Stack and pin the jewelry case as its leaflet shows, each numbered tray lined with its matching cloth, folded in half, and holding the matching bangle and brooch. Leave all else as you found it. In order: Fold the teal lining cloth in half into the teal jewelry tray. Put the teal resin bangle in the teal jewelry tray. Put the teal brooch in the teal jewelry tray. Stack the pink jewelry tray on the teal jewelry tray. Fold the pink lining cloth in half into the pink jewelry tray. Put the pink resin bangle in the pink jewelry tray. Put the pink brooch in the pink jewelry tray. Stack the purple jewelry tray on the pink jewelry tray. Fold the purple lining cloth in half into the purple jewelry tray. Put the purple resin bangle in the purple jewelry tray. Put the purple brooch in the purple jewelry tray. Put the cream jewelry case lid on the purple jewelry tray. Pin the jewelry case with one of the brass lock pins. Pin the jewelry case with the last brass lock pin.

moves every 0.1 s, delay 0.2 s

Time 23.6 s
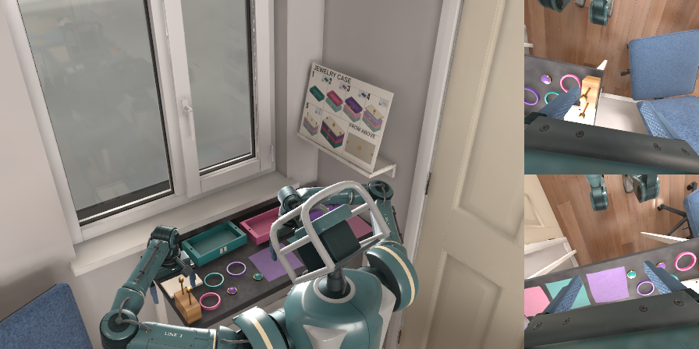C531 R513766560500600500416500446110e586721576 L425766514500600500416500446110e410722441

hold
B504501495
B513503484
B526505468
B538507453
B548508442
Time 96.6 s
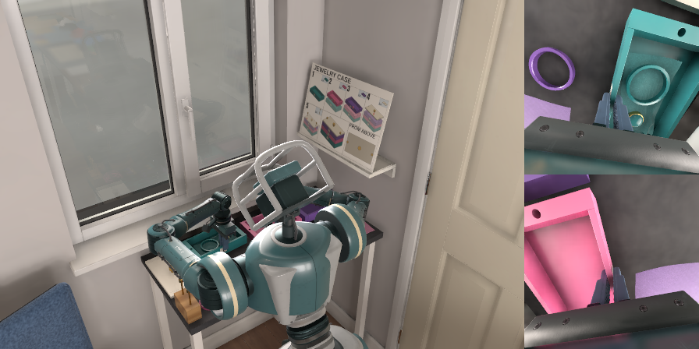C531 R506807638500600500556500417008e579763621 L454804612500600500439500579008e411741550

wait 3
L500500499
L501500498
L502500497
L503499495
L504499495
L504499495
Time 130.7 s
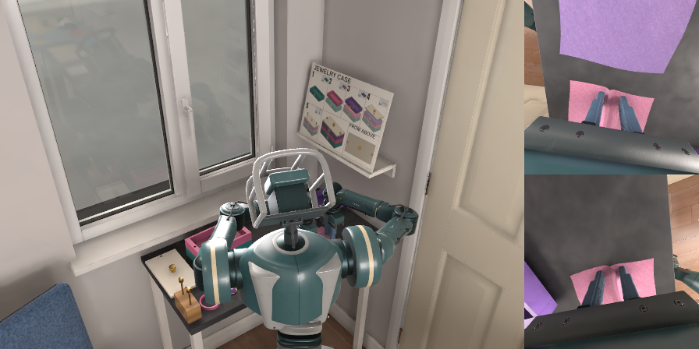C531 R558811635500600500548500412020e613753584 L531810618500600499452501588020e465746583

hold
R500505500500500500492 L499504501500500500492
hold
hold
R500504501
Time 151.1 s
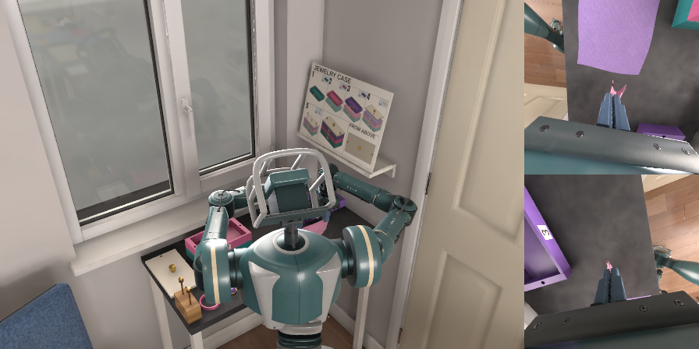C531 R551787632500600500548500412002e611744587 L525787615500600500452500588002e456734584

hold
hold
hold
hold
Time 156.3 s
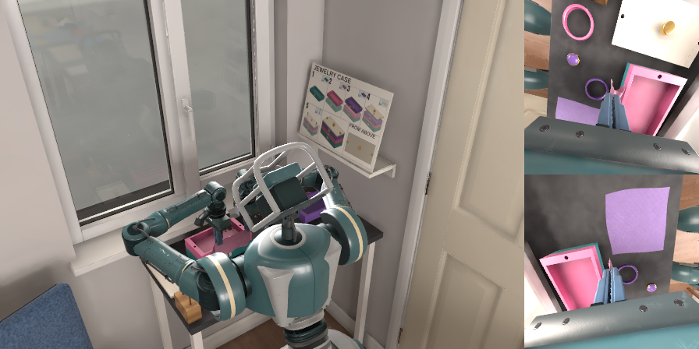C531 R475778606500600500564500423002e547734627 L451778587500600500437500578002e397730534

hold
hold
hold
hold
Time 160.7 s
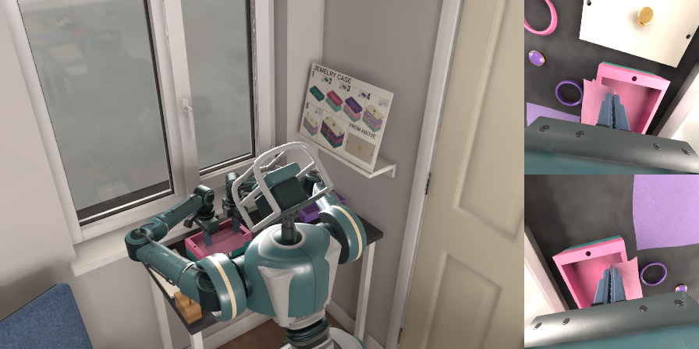C531 R464789619500600500560500420002e539740625 L440789600500600500439500579002e398736537

R497503504 L497504503
R497504503 L497504504
R497504503 L497504504
R498504504 L497503503
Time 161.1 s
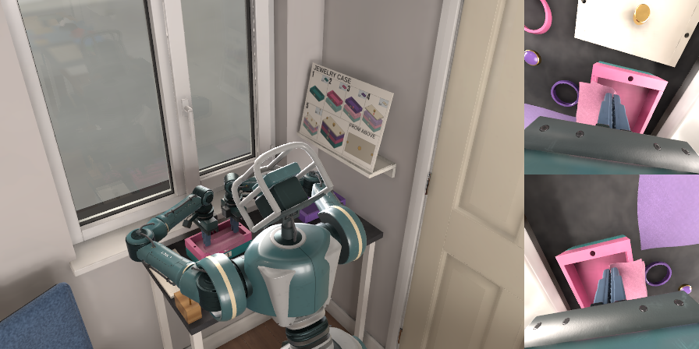C531 R463790620500600500560500420002e538740625 L439790601500600500439500579002e398737537

R498504504 L497503503
R497504503 L498503504
R497503503 L497504504
R497503504 L497503504
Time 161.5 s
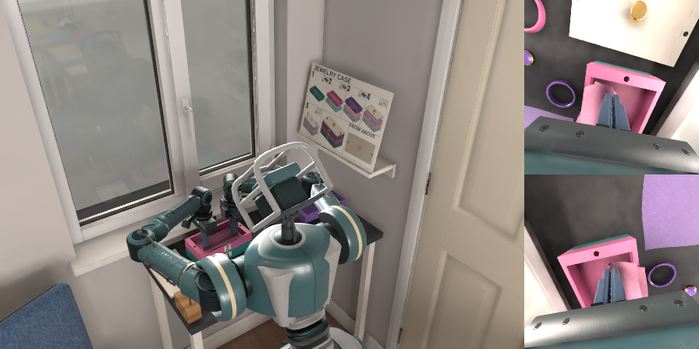C531 R462792622500600500560500420002e537741625 L437792603500600500439500579002e399738538

R497503504 L497503504
R497503504 L497503504
R497503504 L497503504
R497502504 L497502504
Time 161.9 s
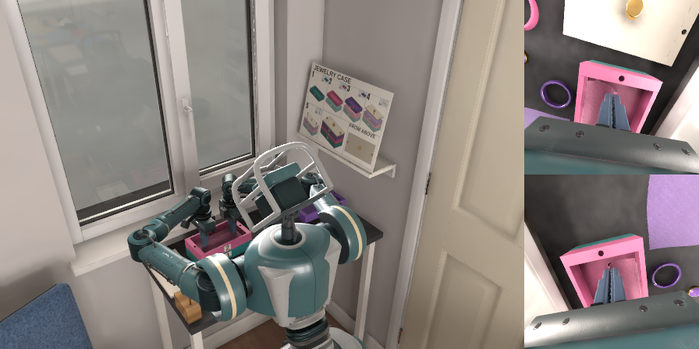C531 R460793624500600500560500420002e536741624 L436793604500600500439500579002e400739539

R497502504 L497502504
R497502504 L497503504
R497503504 L497503504
R496502504 L497502504
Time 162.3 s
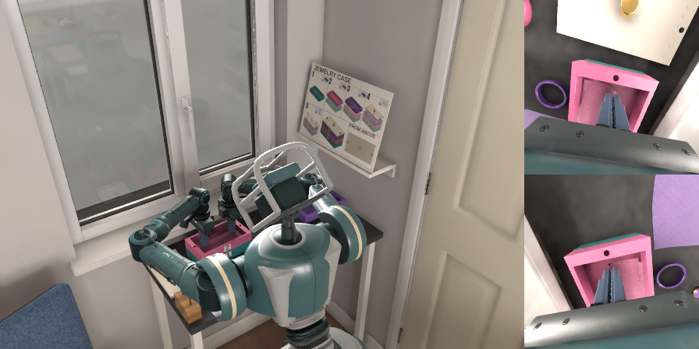C531 R459795626500600500560500420002e535742624 L435794606500600500439500579002e400739539

R496502504 L497501504
R497501505 L497501505
R497502505 L497502505
R497501504 L497502504
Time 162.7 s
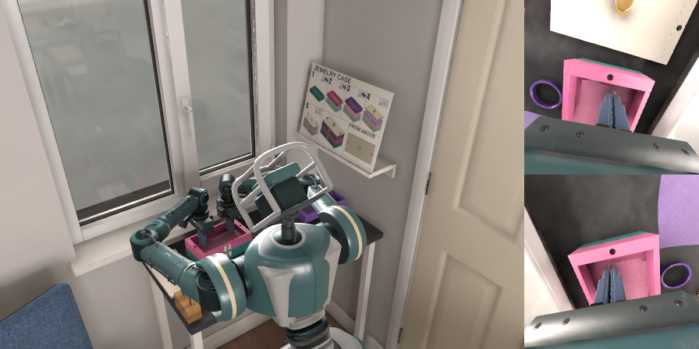C531 R458795627500600500560500420002e533742623 L434795608500600500439500579002e401740540

R497501504 L496501504
R497501504 L497501504
R497501503 L498501503e501498501
L499500502e501496501
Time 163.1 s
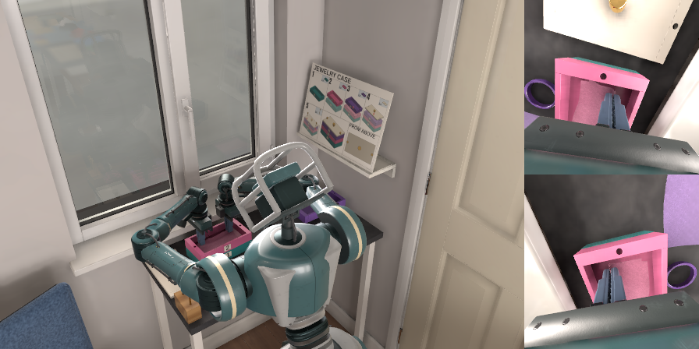C531 R456796629500600500561500420002e532742623 L432796610500600500439500579002e402740541

hold
hold
hold
hold
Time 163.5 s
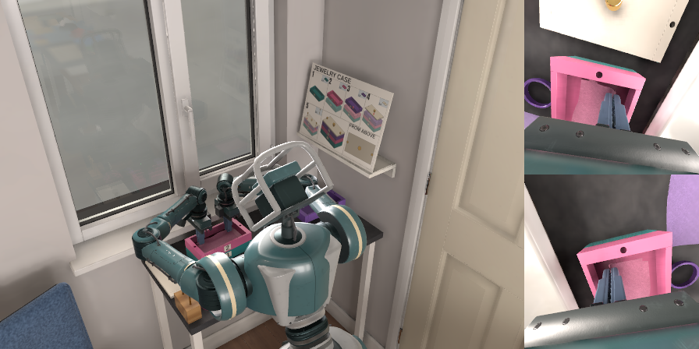C531 R456796630500600501560501420002e531742623 L432796611500600500439500579002e402739541

R500500500499500500516 L500500500500500500516
hold
hold
hold
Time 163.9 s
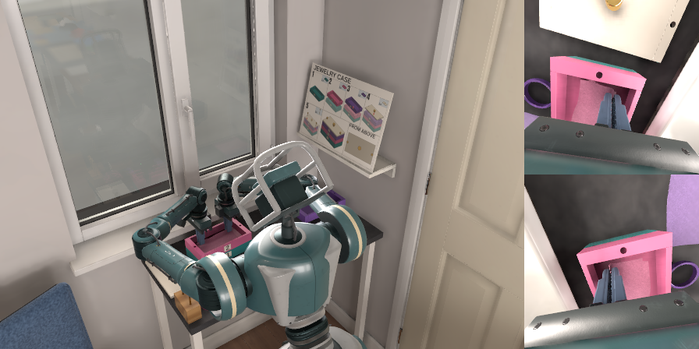C531 R456796630500600500560500420011e531742623 L432796611500600500439500579012e402739541

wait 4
R500499500 L500499500
R500497500 L500497500
R500493501 L500493500
R500488501 L499489500
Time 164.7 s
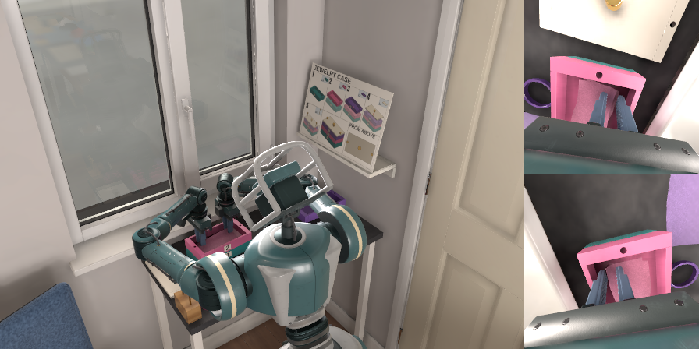C531 R456796630500600500560500420018e531742623 L432795611500600500439500579018e402739541

R500486501501500499500 L499486500501501499500
R501485500 L500485499
R501485498 L501485498
R503485497 L503485497
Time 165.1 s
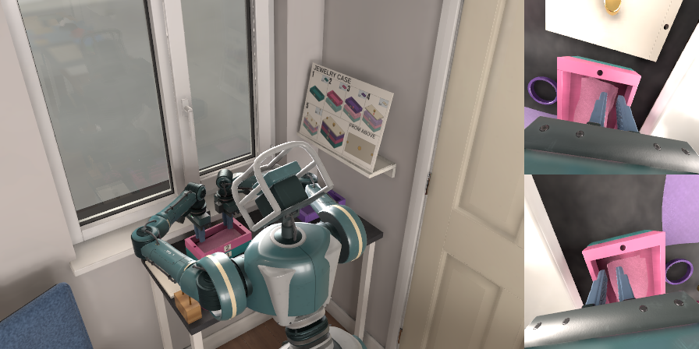C531 R456790630501600501560500420018e531739623 L431790610501600501440500580018e401737541

R503486496 L504485496
R504486495 L504486496
R504486495 L503487496
R503488496 L503488496
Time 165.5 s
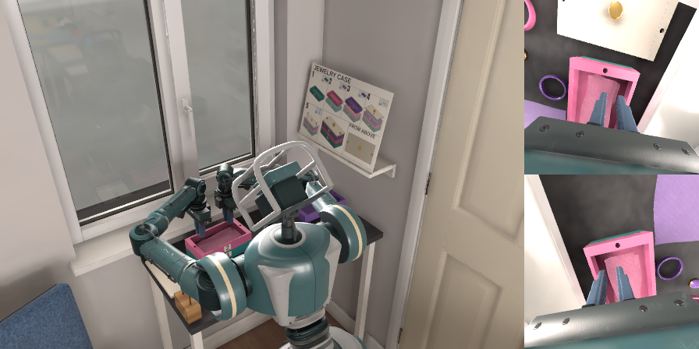C531 R457784628501600501560500420018e532736623 L433783609500600501440500580018e401734540

R502492498 L502492497
R501496499 L501496498
hold
hold
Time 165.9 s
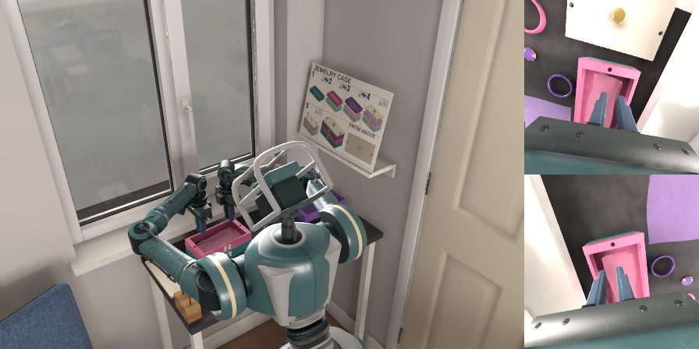C531 R458780627501600501560500420018e533734623 L434780608500600501440500580018e401732540

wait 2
R500501500500500501500
R499501500499501502500
R498502500498503504500e504512502
R497503501497504506500e506518502 Le501496501
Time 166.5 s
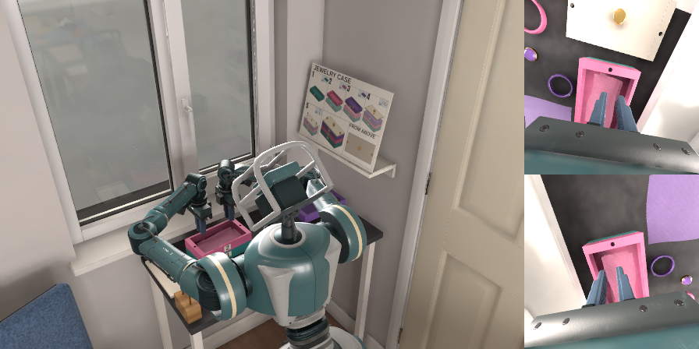C531 R458780627500600500560501420018e533735624 L434780607500600501440500580018e401732540

R498505503496506508500e510523502
R498504506495509510500e512524502
R499505509495511511500e514528501
R502505514495513511500e517533499
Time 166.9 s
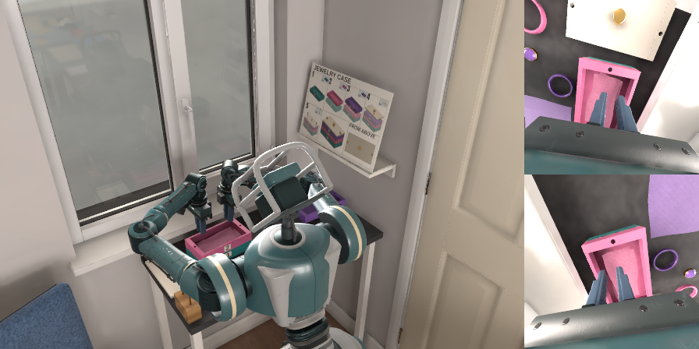C531 R457782628489599495554502416018e537744624 L434779608500600501440500580018e401731540

R506504519495516512500e520533498
R512505524495518513500e524534496
R518506530495521513500e527536493
R524508535496523512500e528534491
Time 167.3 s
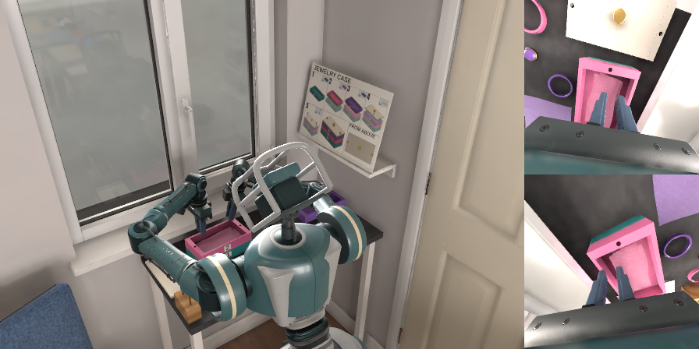C531 R458783633473596492538503407018e543754624 L434780608500600501440500580018e401731539

R531509539497524510500e529532489
R539509541497526509500e530530486
R546509542498526508500e530527485
R551510541500526506500e531524484
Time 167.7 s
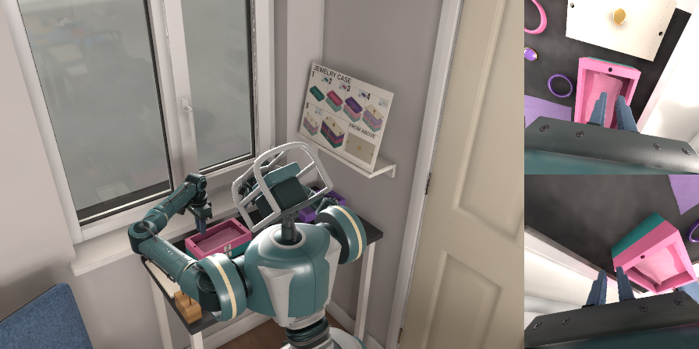C531 R470787650453588500500500400018e558772619 L434780608501600501440500580018e401731539

R553510538501525504500e529520484
R554507534502523503500e527516484
R553506529502521502500e525512485
R549505524502519501500e522509486
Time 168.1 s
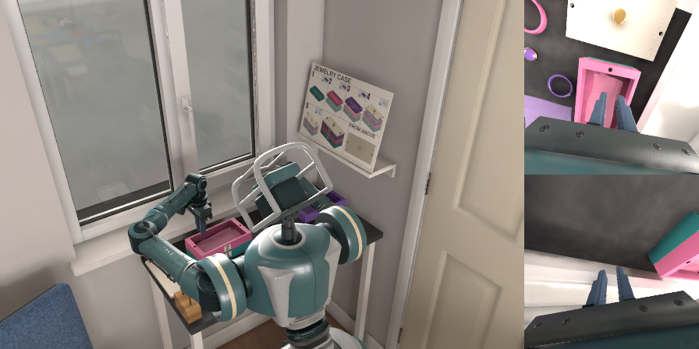C531 R492791667449584519462498407018e571781612 L434780608501600501440500580018e401731539

R542503519502516501500e518507488
R534501514502512500500e514505491
R525501509501509500500e510503494
R515501505501505500500e506501496
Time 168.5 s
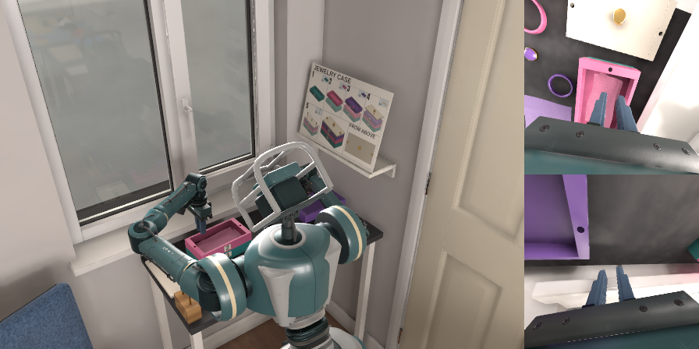C531 R512793677454582534439499421018e580784607 L434780608500600501440500580018e401731539

hold
R500500500
hold
hold
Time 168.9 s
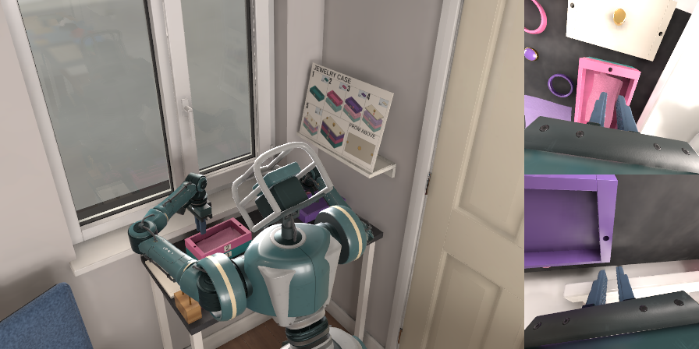C531 R518793679456582538434500425018e581785605 L434780608500600501440500580018e401731539

R500500500 L500500499500499500500
R501500502500501499503 L501500497500497500500
R504500504499502499500 L503501492500493500500
R506501506499502499503 L504501487500489500500
R507501508499502499500 L505501483500486500500
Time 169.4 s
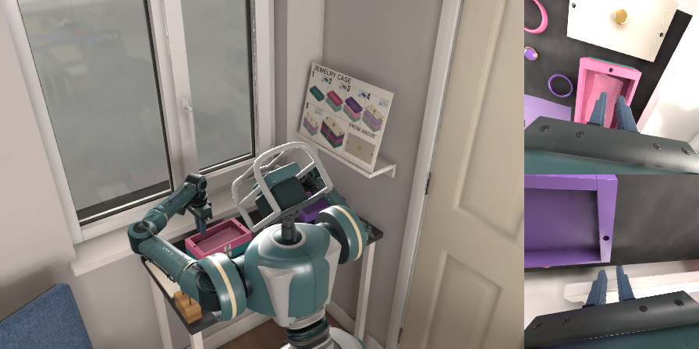C531 R518793679457582538434500425021e581784606 L434780607500600501437500578018e400731539

R508501509499503499500 L506501482500485500503
R508501509499503499500 L506502482499485500500
R508501509499503499504 L506502482499485500500
R508501509499503499500 L506501481500485500500
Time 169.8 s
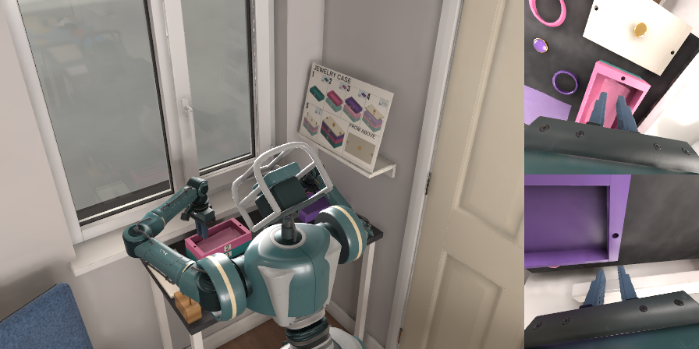C531 R521794683460583538431500428023e581783607 L436780599500600501423500563021e396732534

R508500509499503499500 L506501481500485500500
R508501509499503499500 L506501481500485500500
R508501509499503499504 L506502482500485500500
R508501509499503499500 L506502482500485500500
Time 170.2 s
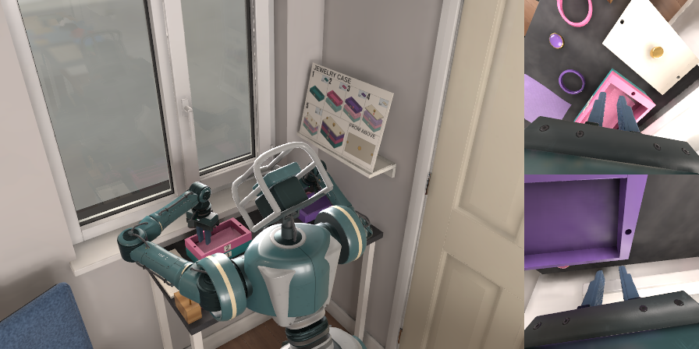C531 R524794687463584538428500431027e580781609 L439781591500600500410500544021e394732530

R508500509499503499503 L506501482499484500500
R508501509499503499500 L506501482499484500500
R508501510 L506501481500485500500
R508501509500502499500 L506501481500485500500e496497492
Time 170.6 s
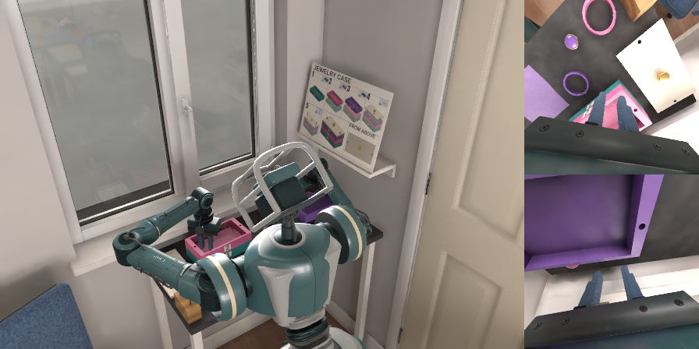C531 R528794691466586539425500434034e580779610 L442782583500600500402500522021e391733527

R508501509499503499504 L506501482500485500503e496497492
R507501509499504499500 L506502482500485500500e496499492
R507501509499503499500 L506502482500485499500e496498491
R508501509499503499500 L506502482500485499500e496498491
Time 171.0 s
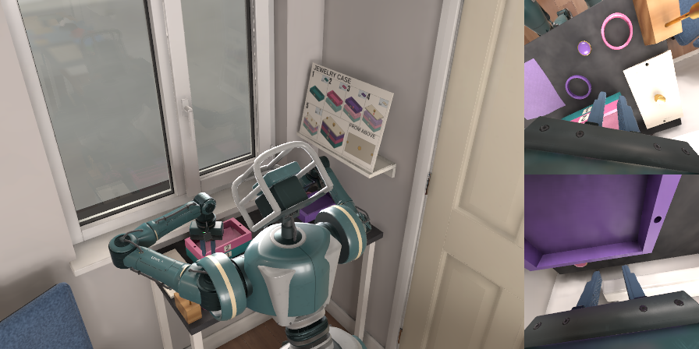C531 R531795695468587539422500437038e579777612 L444782575499600500400499499024e389732523

R509501510499502499506 L507505481500485500500e497501493
R510502513498502499500 L507511479499485500500
R512502515498501498504 L508517478499485500500
R512503515498501498500 L509521478500485500500
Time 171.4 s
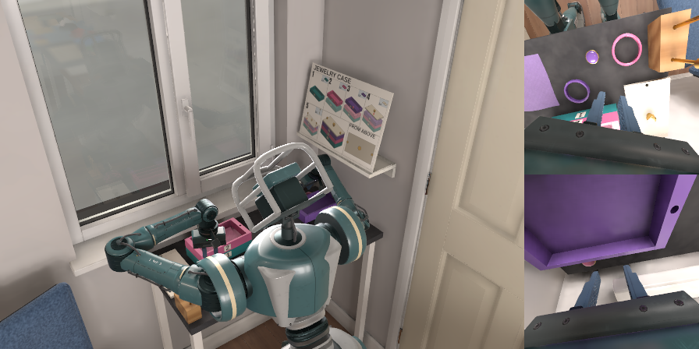C531 R535796699471588538420500440044e577775614 L447784567500600500403500477024e388732519

R512504516498501498504 L509522478500485500500
R511504515498501499500 L508521479500485500500
R510504513498501499500 L507518481500487500500
R508502509 L505512487500492500500
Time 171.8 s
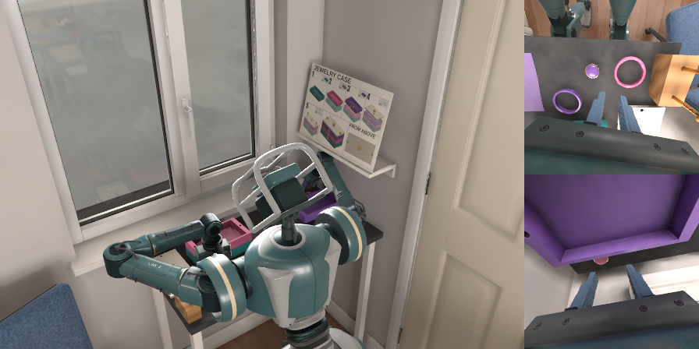C531 R540797705474590536419500441052e575771617 L450792558500600500409500458024e387736518

R504501505 L502506494500496500500
R502500502500500499500 L501503498
R500500501
L500500500
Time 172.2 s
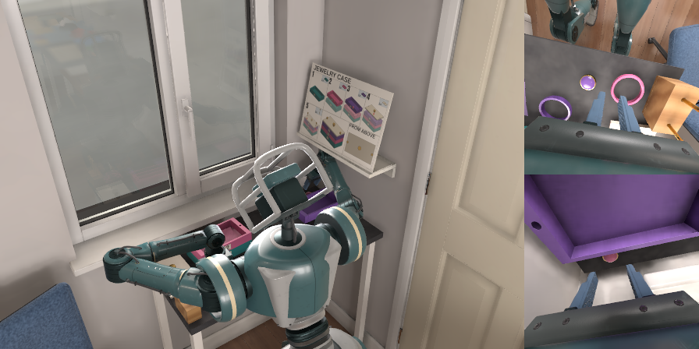C531 R543798709475591534419500442052e573767619 L452797553499600500416500446024e387739516

hold
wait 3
R500501500 L500501500
R500503500 L500502500
R499504501 L500504500
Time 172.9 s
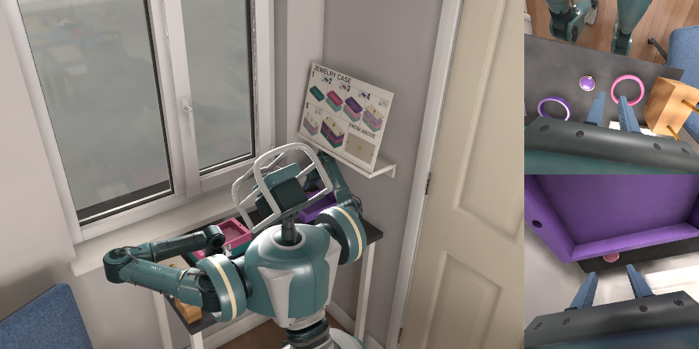C531 R543798709476591534419500442052e573767619 L452798553500600500416499446024e387739517

R498505501 L500505500
R498505501 L501506499
R499506501 L501506499500500499500
R499506501 L501506499
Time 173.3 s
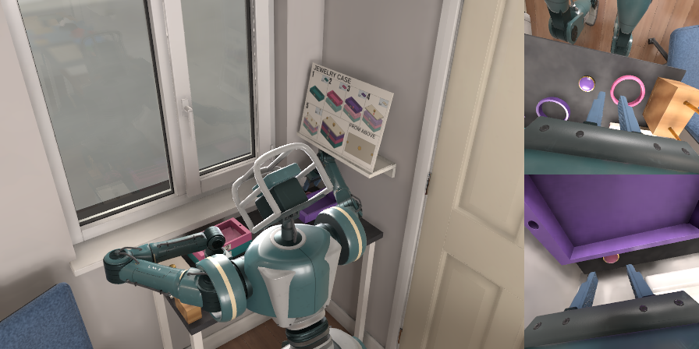C531 R542800710476591534419500442052e572768619 L452799553500600500416499446024e387740517

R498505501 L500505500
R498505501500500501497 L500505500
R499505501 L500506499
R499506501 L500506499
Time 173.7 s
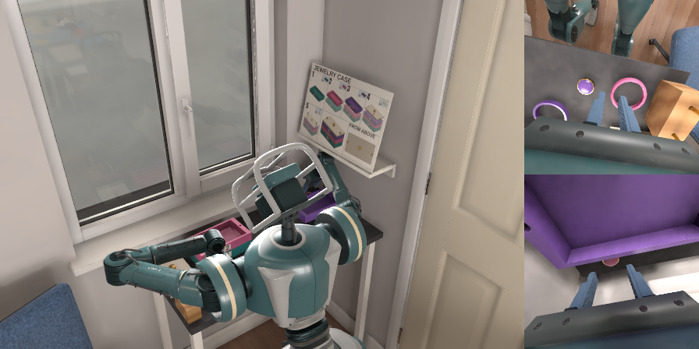C531 R542802710476591534419500442052e571768619 L453802552500600500416500446024e387742516

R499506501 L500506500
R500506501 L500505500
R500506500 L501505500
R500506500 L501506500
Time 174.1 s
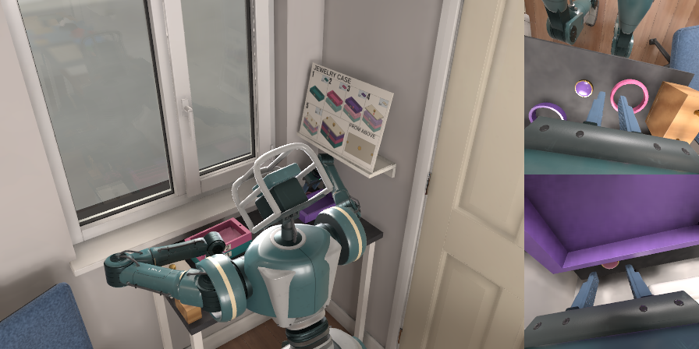C531 R541804711475591534419500442049e571769619 L453805552500600500416500446024e387743516

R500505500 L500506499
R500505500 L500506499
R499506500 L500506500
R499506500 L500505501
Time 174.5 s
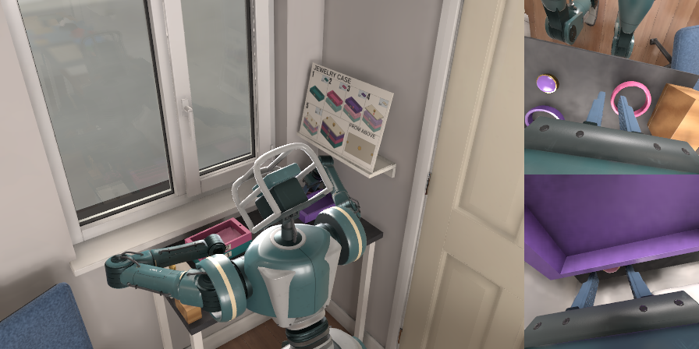C531 R541807711475591534419500442049e571769619 L453807552500600500416500446024e387745516

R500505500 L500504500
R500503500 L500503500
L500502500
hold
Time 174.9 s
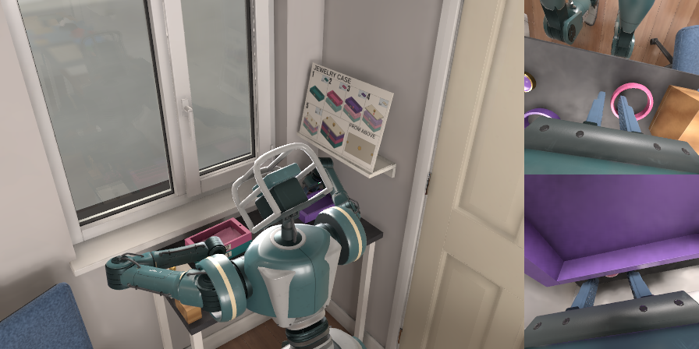C531 R541809711475591534419500442049e570770619 L453809552500600500416500446024e387746516

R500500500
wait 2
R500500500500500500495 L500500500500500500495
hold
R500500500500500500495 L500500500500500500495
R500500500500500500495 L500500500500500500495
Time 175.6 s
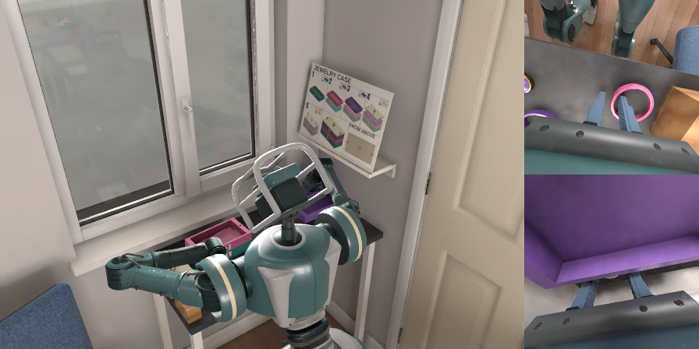C531 R541809711475591534419500442044e570770619 L453809552500600500416500446020e387746516

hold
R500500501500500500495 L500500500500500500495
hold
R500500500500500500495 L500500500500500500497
